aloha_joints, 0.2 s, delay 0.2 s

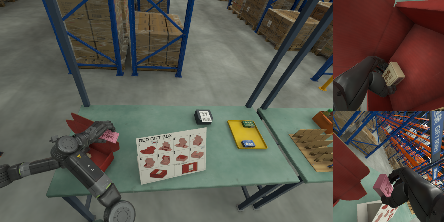R joints 80 36 -55 111 26 -98 46, 569 -199 352, 41 -26 -87, 91 0 43, 45, tips 15 17 124, 21 77 125, 4 77 126, -13 71 121, -27 73 109. L joints 55 3 -65 75 5 -91 41, 562 24 33, 5 42 -91, -99 12 0, 48, tips 16 -15 125, 21 -78 125, 4 -78 125, -13 -78 122, -27 -75 109. Torso joints 315. Base. Camera 180 -546 1014, 69 13 -71, 27 -96 9
[0.959, 0.060, -1.136, 1.314, 0.096, -1.587, 0.717, 0.50, 0.016, -0.015, 0.125, 0.021, -0.078, 0.125, 0.004, -0.078, 0.125, -0.013, -0.078, 0.122, -0.027, -0.075, 0.109, 1.395, 0.636, -0.952, 1.930, 0.461, -1.717, 0.797, 0.46, 0.015, 0.017, 0.124, 0.021, 0.077, 0.125, 0.004, 0.077, 0.126, -0.013, 0.071, 0.121, -0.027, 0.073, 0.109, 0.315, 0.000, 0.000, 0.000]

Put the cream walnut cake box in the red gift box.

[0.956, 0.062, -1.163, 1.292, 0.101, -1.558, 0.743, 0.52, 0.016, -0.013, 0.125, 0.021, -0.079, 0.125, 0.004, -0.079, 0.125, -0.013, -0.079, 0.122, -0.027, -0.076, 0.109, 1.396, 0.636, -0.952, 1.929, 0.461, -1.717, 0.796, 0.31, 0.016, 0.034, 0.121, 0.021, 0.066, 0.124, 0.004, 0.071, 0.124, -0.013, 0.071, 0.121, -0.027, 0.073, 0.109, 0.315, 0.000, 0.000, 0.000]
